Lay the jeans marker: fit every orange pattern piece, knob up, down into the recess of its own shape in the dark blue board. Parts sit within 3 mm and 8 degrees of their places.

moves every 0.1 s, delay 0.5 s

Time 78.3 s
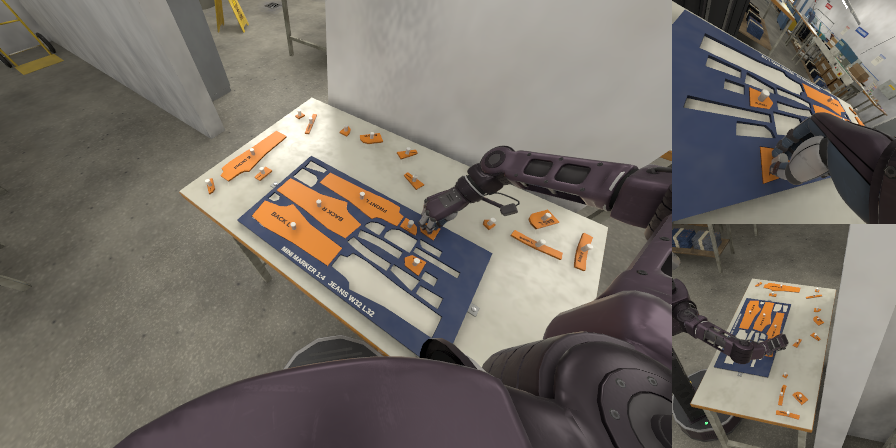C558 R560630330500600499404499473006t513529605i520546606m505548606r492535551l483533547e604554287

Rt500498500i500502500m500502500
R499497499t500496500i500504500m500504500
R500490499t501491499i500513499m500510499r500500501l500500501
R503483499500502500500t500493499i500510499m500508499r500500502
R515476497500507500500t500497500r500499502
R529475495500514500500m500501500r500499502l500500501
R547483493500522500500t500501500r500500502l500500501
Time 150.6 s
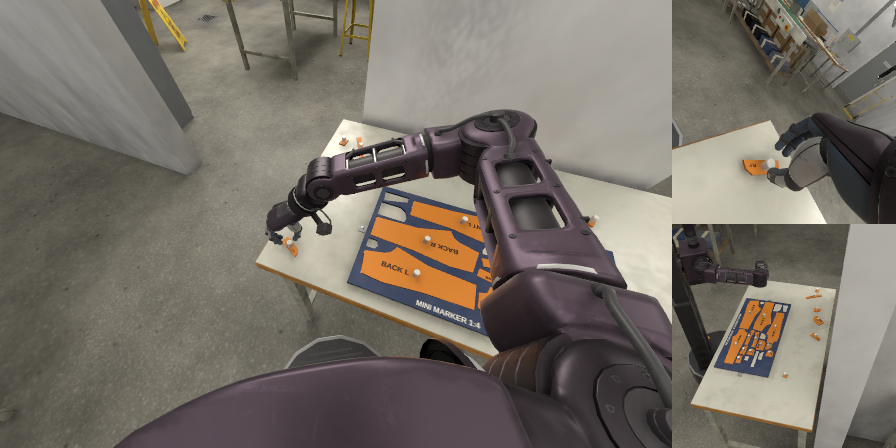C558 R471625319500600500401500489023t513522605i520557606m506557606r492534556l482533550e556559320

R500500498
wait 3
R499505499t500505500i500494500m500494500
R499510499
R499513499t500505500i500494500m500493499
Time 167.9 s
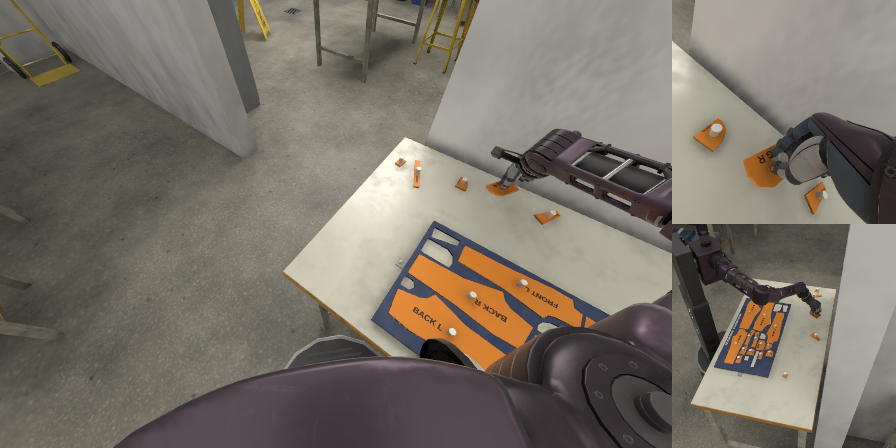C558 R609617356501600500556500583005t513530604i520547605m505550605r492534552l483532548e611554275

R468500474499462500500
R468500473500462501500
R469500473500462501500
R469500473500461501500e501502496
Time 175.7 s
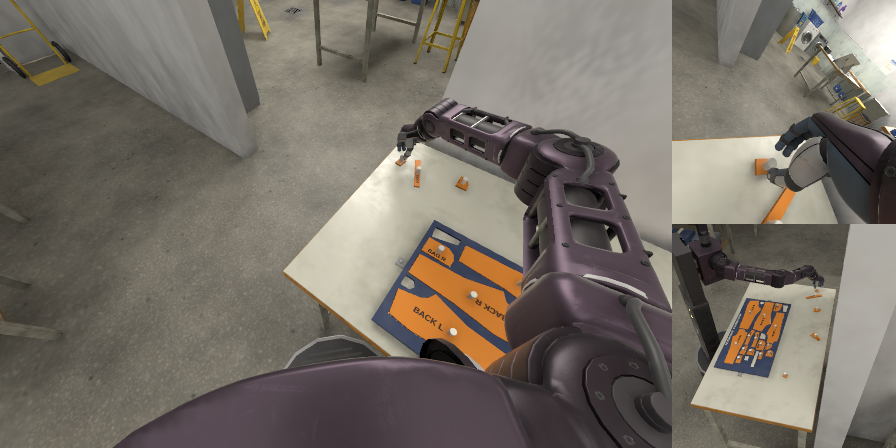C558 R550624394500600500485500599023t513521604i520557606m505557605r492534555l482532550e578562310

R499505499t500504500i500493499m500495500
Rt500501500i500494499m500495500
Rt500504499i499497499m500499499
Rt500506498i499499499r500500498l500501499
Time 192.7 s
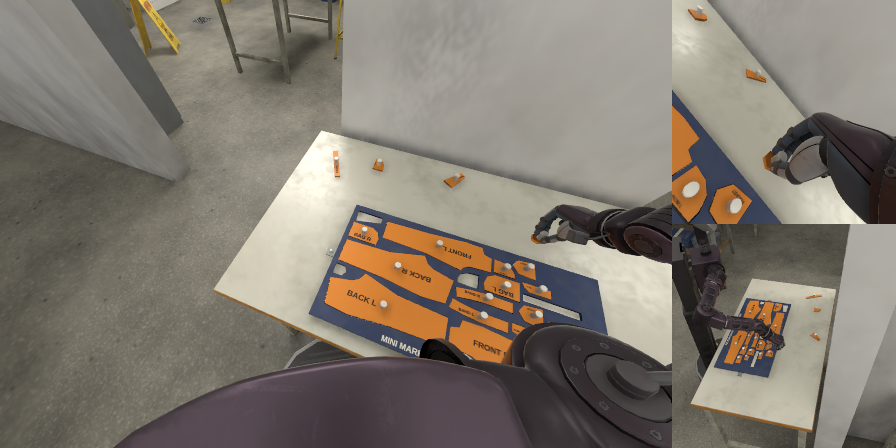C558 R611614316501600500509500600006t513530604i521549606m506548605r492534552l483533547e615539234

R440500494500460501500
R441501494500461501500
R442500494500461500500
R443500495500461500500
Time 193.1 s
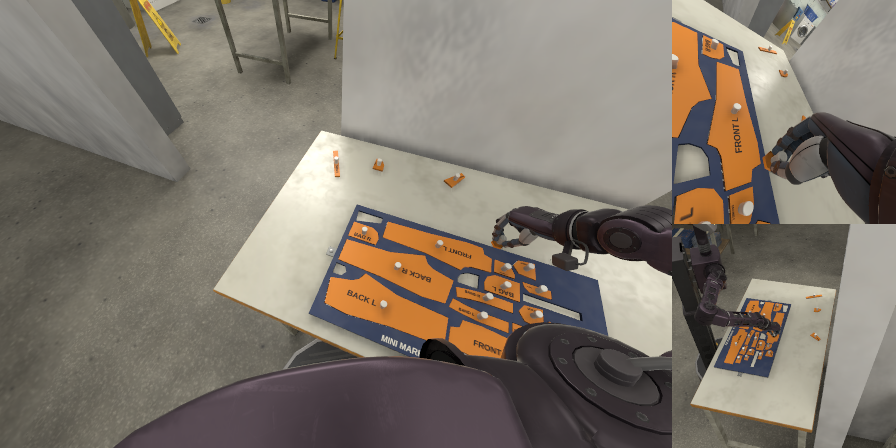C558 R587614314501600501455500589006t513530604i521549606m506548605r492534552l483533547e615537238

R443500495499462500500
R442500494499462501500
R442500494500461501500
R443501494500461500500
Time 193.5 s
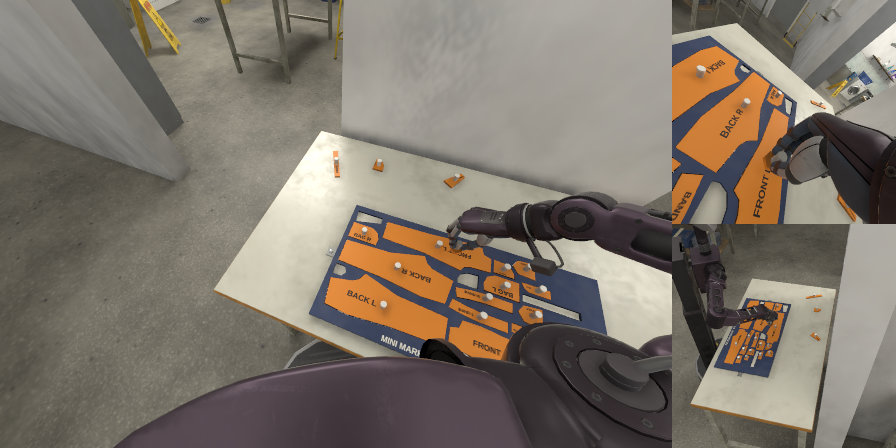C558 R563615311500600501414500550006t513530604i521549606m506548605r492534552l483533547e616545249

R444506494500462500500e458525562
R443512494500462500500
R447520494500465500500
R453524494500469500500e445522540
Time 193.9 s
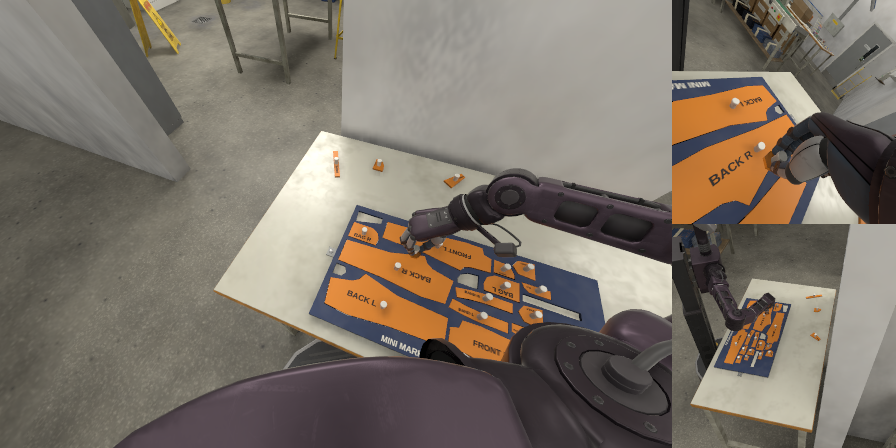C558 R540615308500600500400500496006t513531604i521549606m506548605r492534552l483533547e612556270

R467521495500478501500e459510527
R482512497500488501500e477503514
R494505498500496500500e492500505
R498501498501499500500
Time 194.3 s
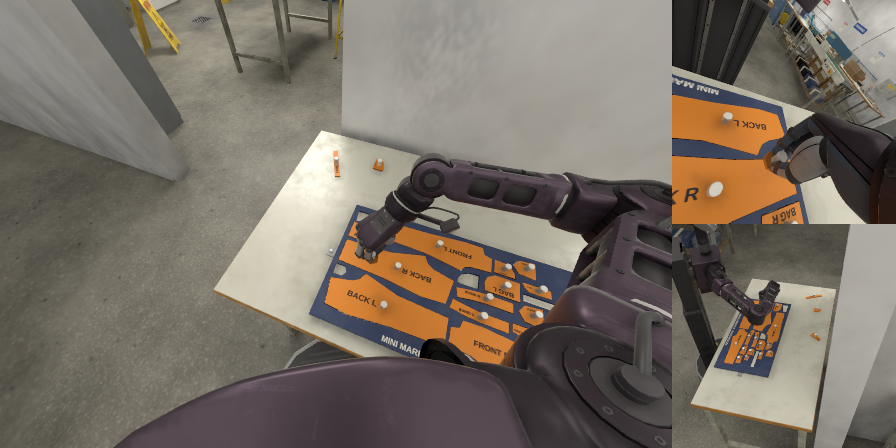C558 R514618305500600500422500438006t513531604i521549606m506548605r492534552l483533547e589570301

R499500499
R499500500500500500500
hold
hold
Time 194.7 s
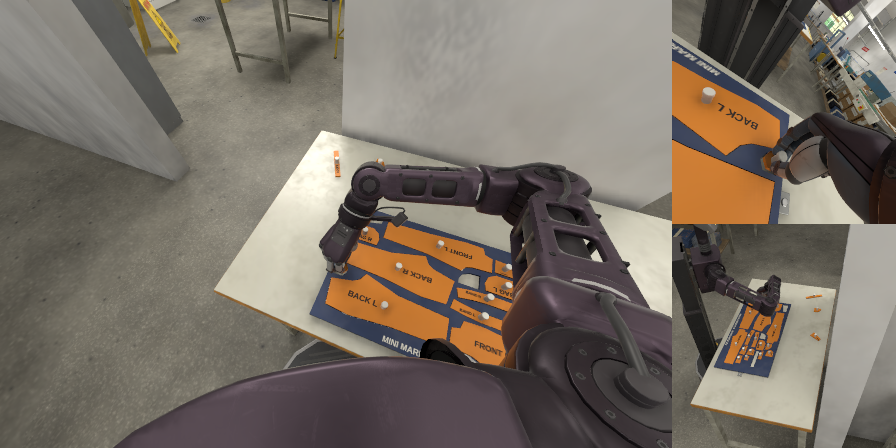C558 R503625303500600500441499419006t513531604i521549606m506548605r492534552l483533547e578573308

hold
hold
hold
R500500499500502500500
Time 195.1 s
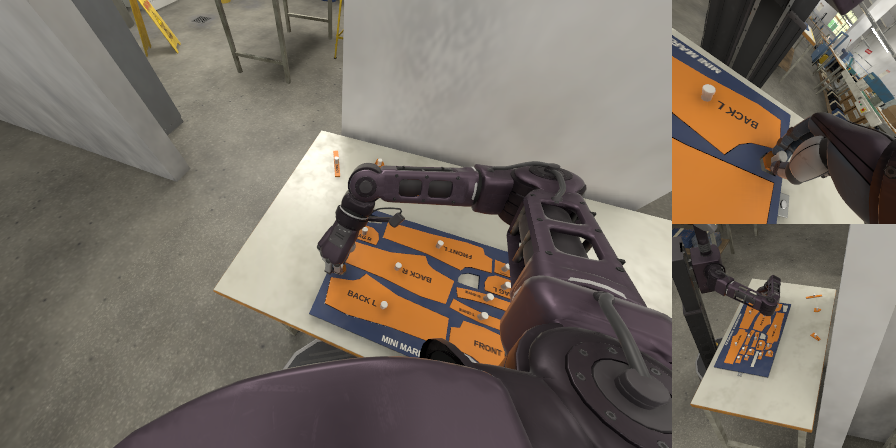C558 R502626304500600500442500419006t513531604i521549606m506548605r492534552l483533547e577573309

R500501499500504500500
R500504499
R500507499
R499506499
R499503499
hold
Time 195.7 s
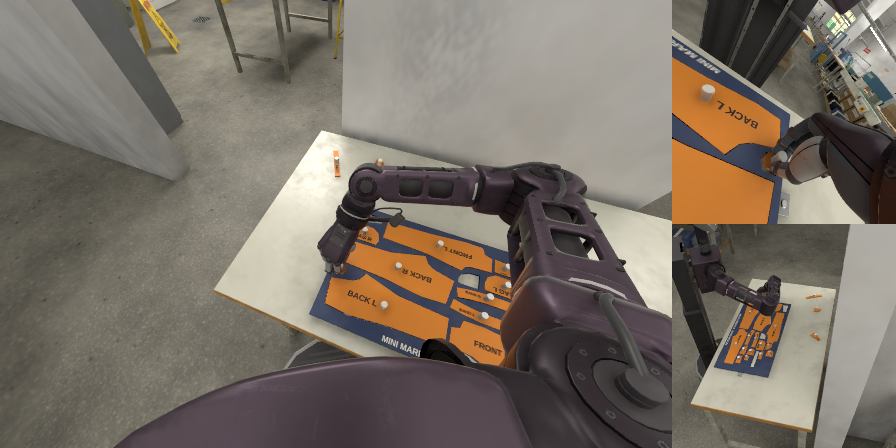C558 R502626303500600500440500420006t513531604i521549606m506548605r492534552l483533547e577573308

hold
R499500500
hold
hold
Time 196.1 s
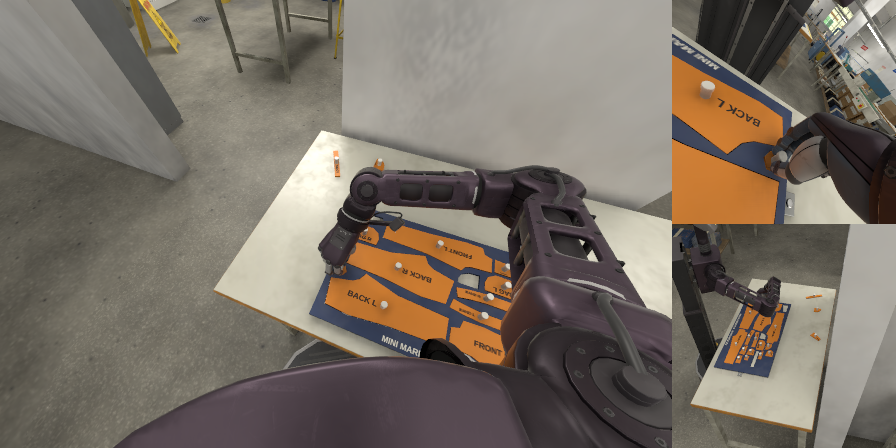C558 R502628303500600500439500421006t513531604i521549606m506548605r492534552l483533547e577574308

hold
Rt500502500i500499500m500499500
R499499499t500501500i500499500m500499500
R499498499t500498500i500502500m500502500
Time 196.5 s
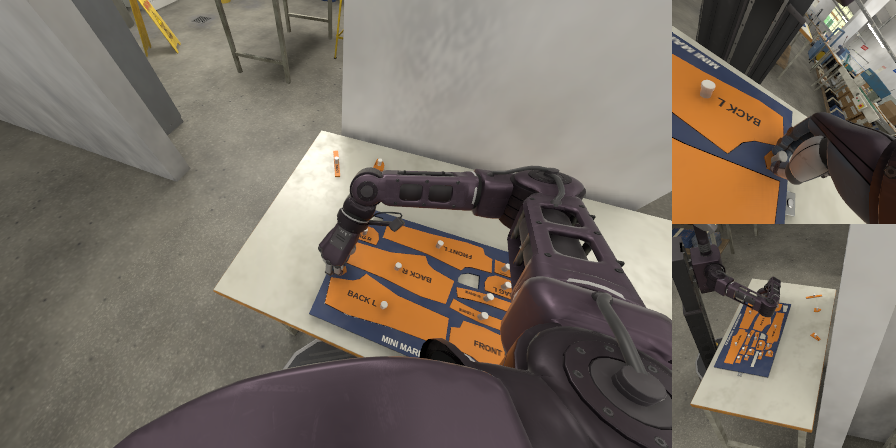C558 R502628303500600500439500421006t513531604i521549606m506548605r492534552l483533547e577574308

R500497499t500496500i500504500m500505500
R500491500500501500500t500491500i500510500m500509500r500500501l500500501
R499483503500502500500t500493500i499508499r500500502
R499476516500509500500i499504499m500504500
R500474530500517500500r500500502l500500501
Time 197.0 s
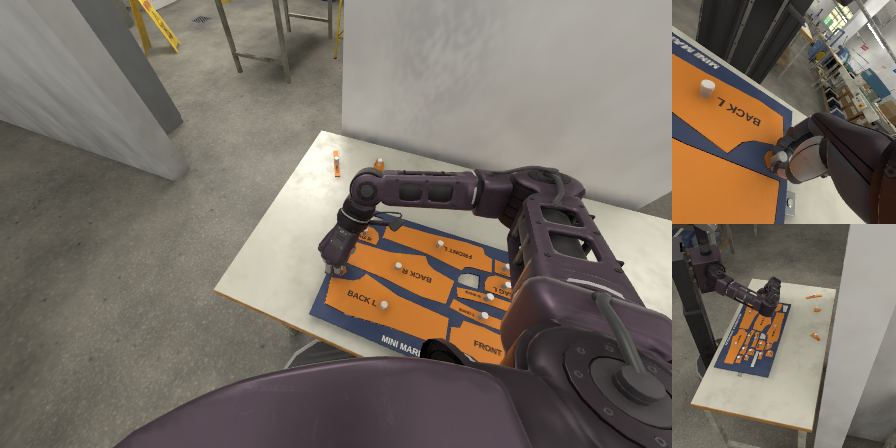C558 R502628303500600500439500421006t512530605i521549606m506549605r492534552l483533547e577574308

R501481548500527500500i500499500r500500502l500500501
R502492562500534500500l500500501e504491500
R502499569500538499500l500500501e500493502
R501500571501539499500e494495505
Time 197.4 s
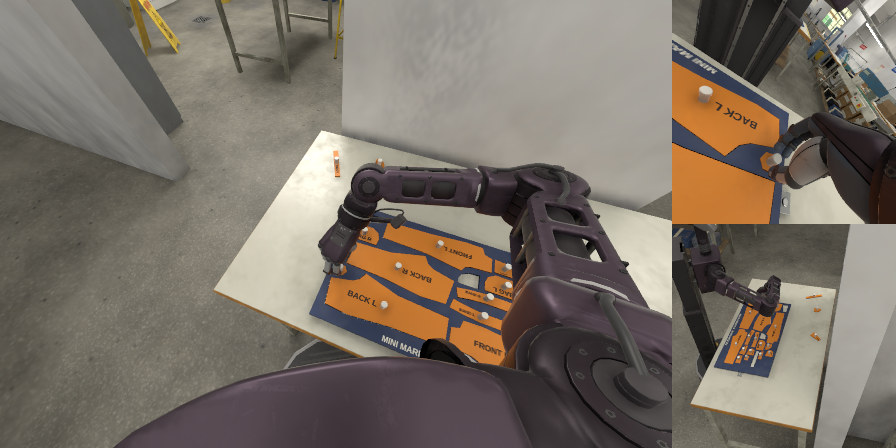C558 R502624304499600500438500422021t512523605i521557606m506556605r492534553l482533548e578572308

R501500570501539500500e490497507
R501500569501539500500e486497509
R502500570501539499500e481496511
R502500570501539499500e476495513
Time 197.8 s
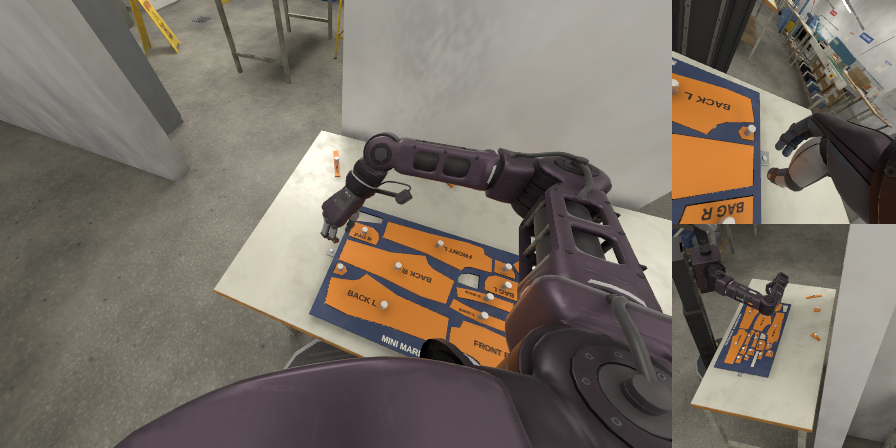C558 R503617322499600500415499448023t512522604i520557605m506557605r492534555l482533549e580568308

R501500565502537499500
R500501558502533499500
R500504540502523500500
R500507522501513500500
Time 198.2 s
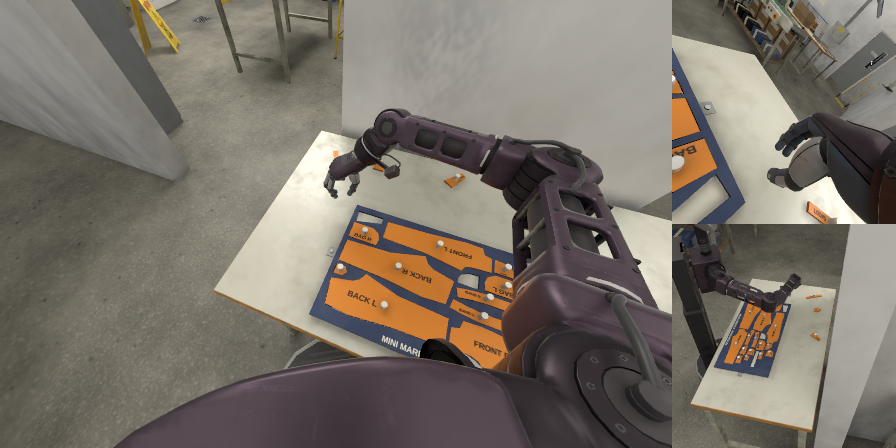C558 R504617352500600499400500501023t512522605i520557605m506557605r492534555l482533550e576566311

R500505508
R499502502501502499500
hold
hold
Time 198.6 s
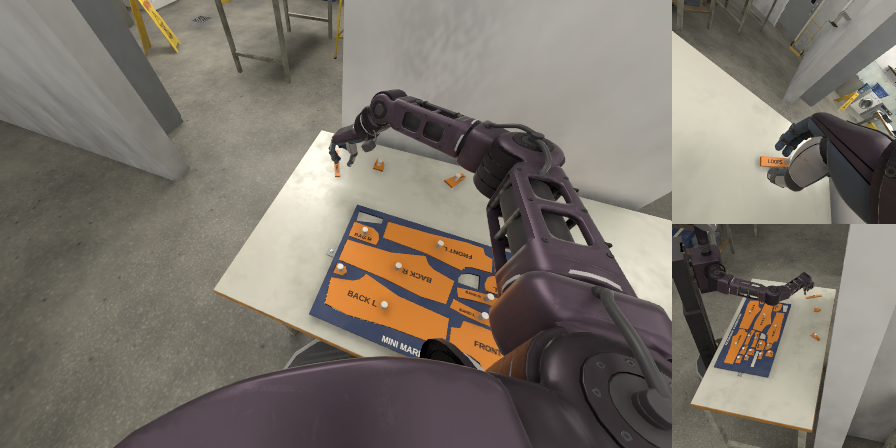C558 R504617379500600499414501551023t512522605i520557605m506557605r492534555l482533550e564564316

R499499499
hold
hold
R499499498
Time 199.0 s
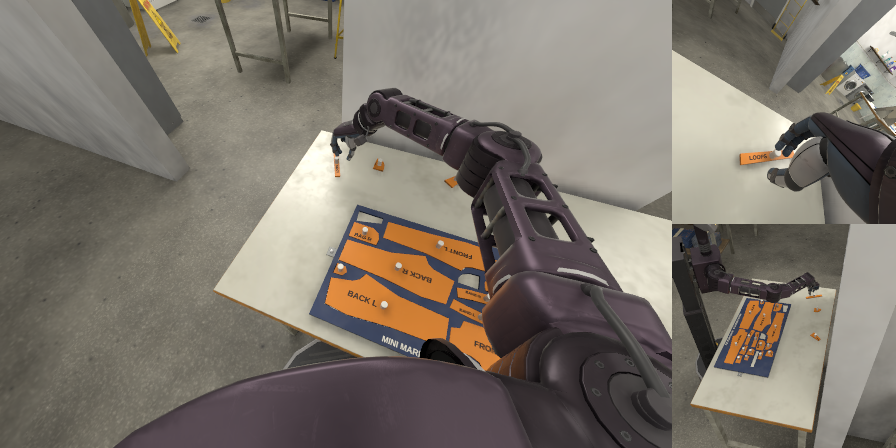C558 R505619385500600499421500561023t512522605i520557605m506557605r492534555l482533550e560565318

hold
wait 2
B503502500
B512507500
B521511500
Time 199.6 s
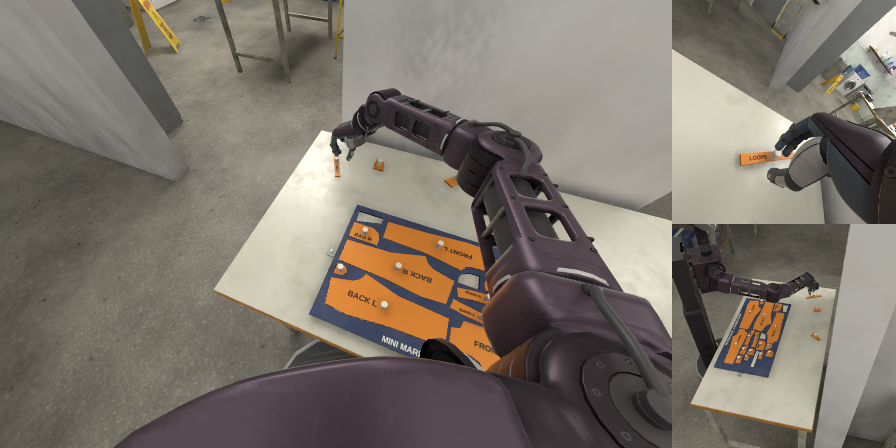C558 R504619385500600500421500561023t512522605i520557605m506557605r492534555l482533550e560565318

B521511500
B512506500
hold
hold
hold
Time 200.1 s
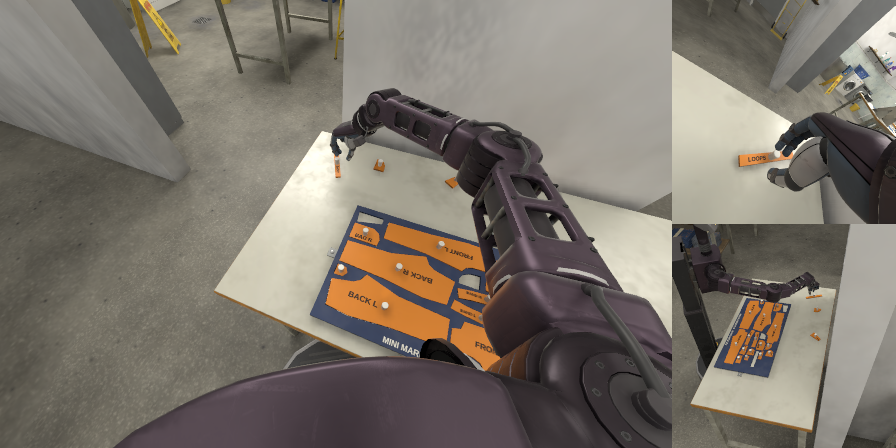C558 R504619385500600500421500561023t512522605i520557605m506557605r492534555l482533550e559565319

hold
hold
hold
hold
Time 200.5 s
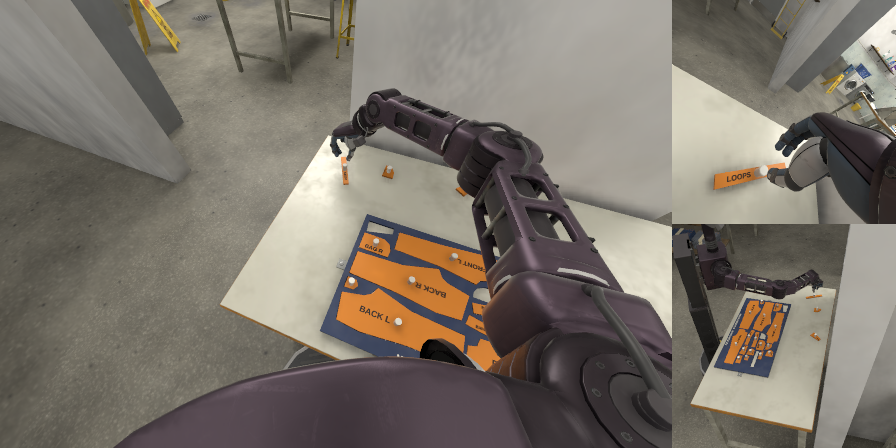C558 R505619384501600500421501561023t512522605i520557605m506557605r492534555l482533550e561565316

hold
hold
hold
R500504499
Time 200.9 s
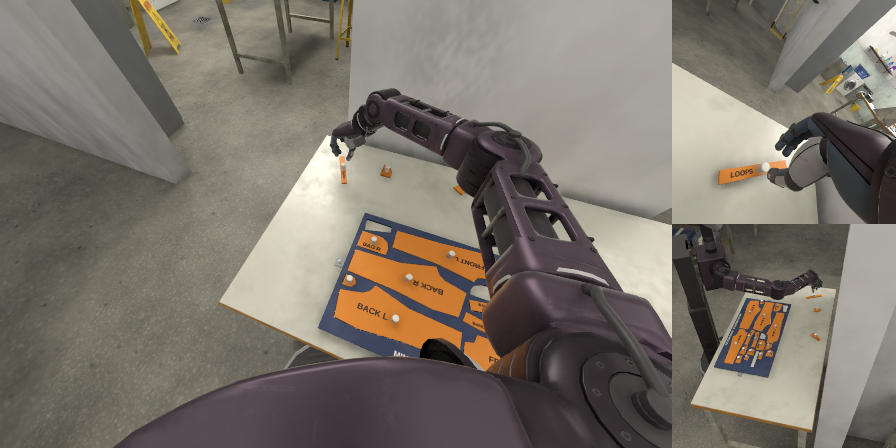C558 R504619385500600500421500561023t512522605i520557605m506557605r492534555l482533550e560565317

R500509498
R500511498
R500510499
R499506499
hold
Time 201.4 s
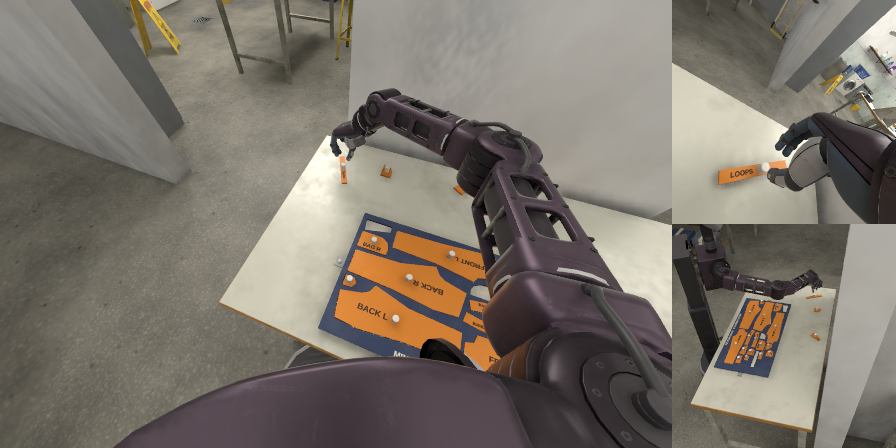C558 R504619385500600500421500561023t512522605i520557605m506557605r492534555l482533550e560565318

hold
hold
hold
R500504499t500505500i500495500m500495500
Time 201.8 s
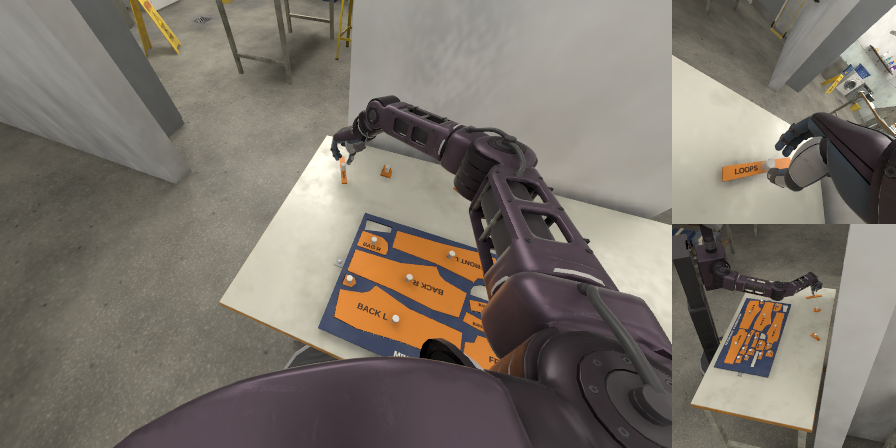C558 R505623385500600500421500561023t512522605i520557605m506557605r492534555l482533550e559567317

R500509499
R499512499t500505500i500495500m500495500
R499512499t500505500i500495500m500495500
R499509499t500504500i500495500m500495500
R499505499t500505500i500495500m500495500
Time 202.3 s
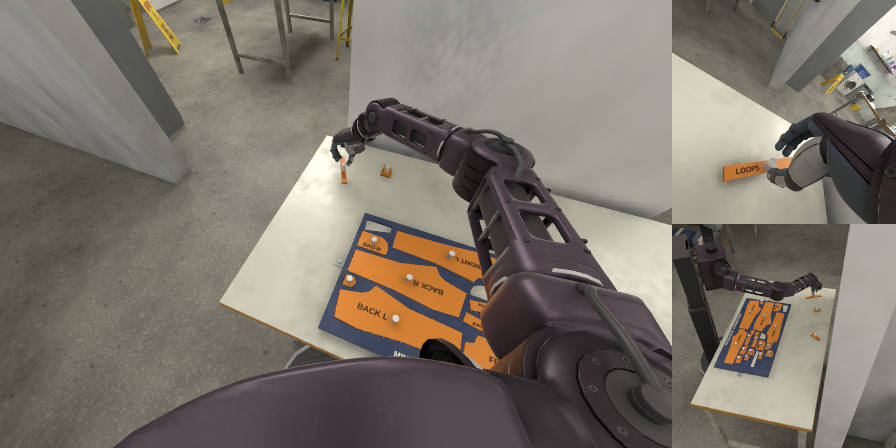C558 R505624385500600500421500561021t512522605i520556605m506556605r492534555l482533550e559568317

Rt500505500i500494500m500495500
Rt500503499i499499499m499499499
Rt501505498i499498499m499498499r500500499l500501499
Rt501506498i499499499r500500498l500501498
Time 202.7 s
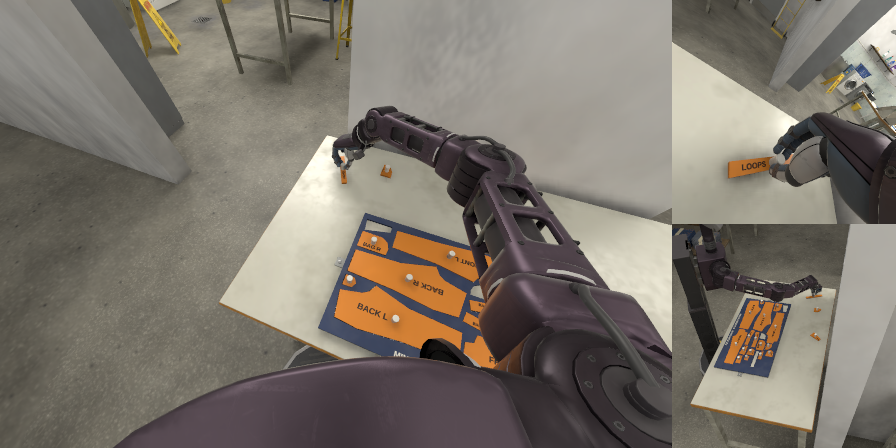C558 R505629385500600500421500561010t513528605i520550605m506551605r492534555l482533550e558570317

Rt501505498m500498499
Rr500500498l500500498
hold
hold
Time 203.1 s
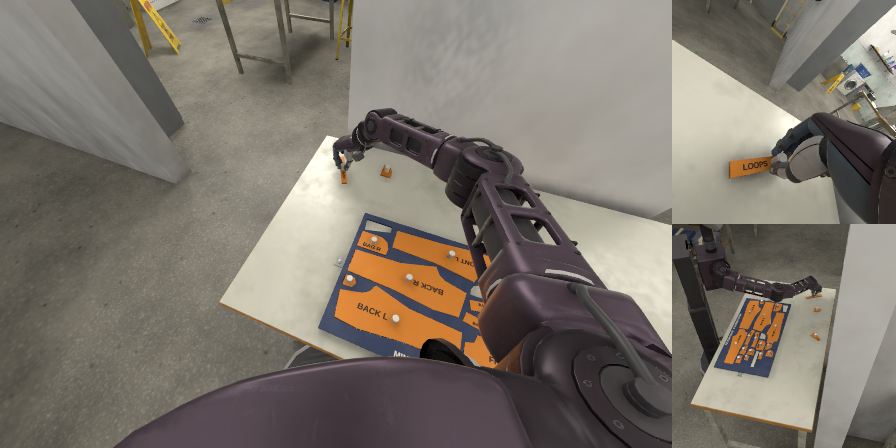C558 R505630385500600500421500561006t512529605i520547606m505548606r492534555l482533550e557571317

Rt500504499r500501498l501500500
hold
hold
hold
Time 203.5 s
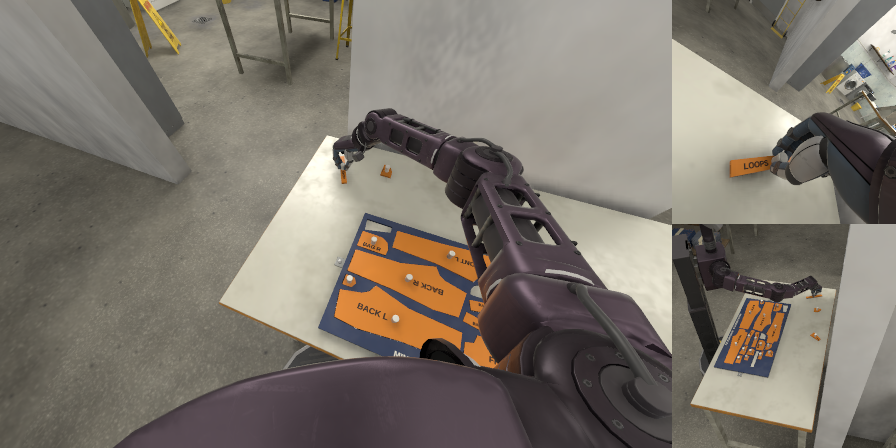C558 R505630385500600500421500561006t513530604i520548606m505548605r492534553l482533547e557571317

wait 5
R500492499
R502483497500501500500
R510472489500506500500
R521465478500511500500
R534469466500517500500
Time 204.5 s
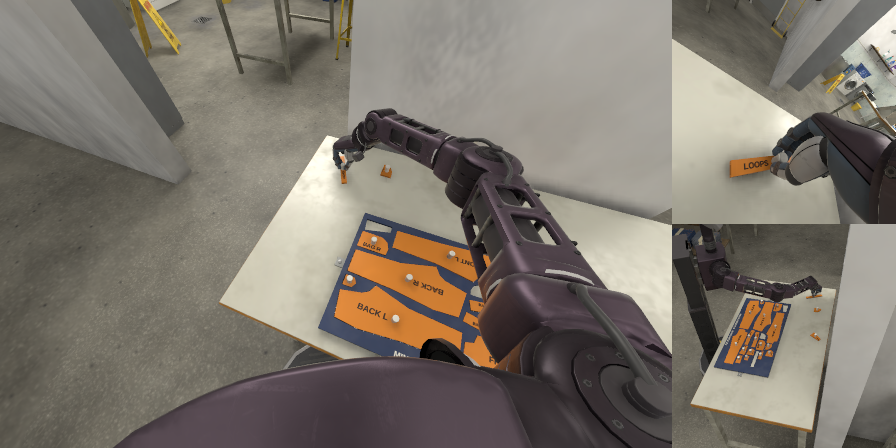C558 R505630385500600500421500561006t512530604i520548606m505548605r492535551l482533547e557571317

R544477456500522500500e562477470
R548488452500524501500
R548495451499524501500
R549499450499525500500
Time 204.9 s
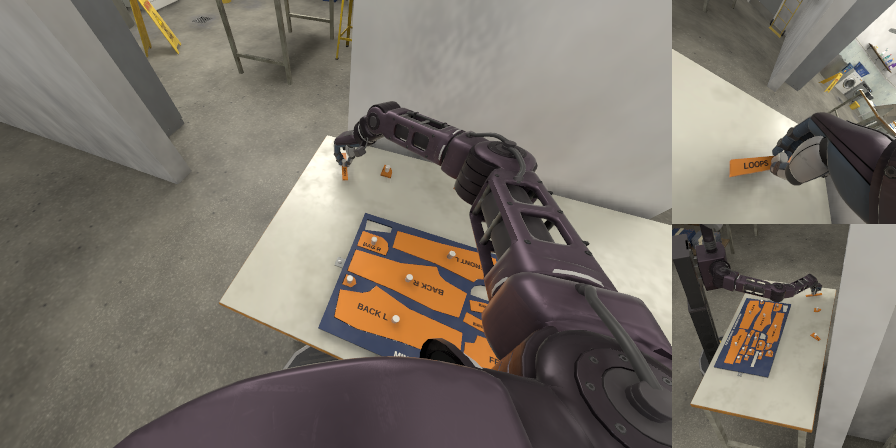C558 R507624383500600500423500564006t512530604i520548606m505548605r492535551l482533547e563567316

R549500451499525500500
R550501451499526500500
R550500451499526499500
R550500451499525499500
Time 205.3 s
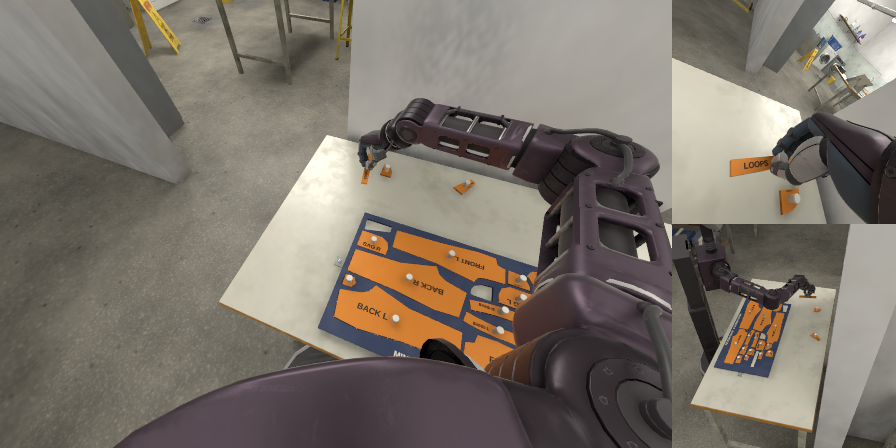C558 R523613368500600501444499583006t512530604i520548606m505548605r492535551l482533547e587558305

R549500452499525499500
R550500452499525499500
R550500451499526500500
R550500451499526500500
